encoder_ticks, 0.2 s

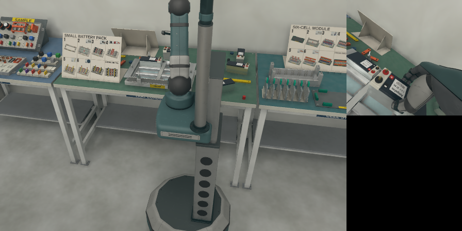R joints 80 17 115 11 14, 176 -533 1070, 14 0 -99, -2 -100 0, 49, tips 14 13 124, 21 76 125, 4 77 126. Torso joints 683. Base. Camera -135 1198 1947, 15 -77 -63, -98 -18 -1
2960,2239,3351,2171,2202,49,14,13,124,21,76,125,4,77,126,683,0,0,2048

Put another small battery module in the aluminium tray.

2955,2285,3364,2115,2207,33,16,34,121,21,64,123,4,70,124,683,0,0,2048
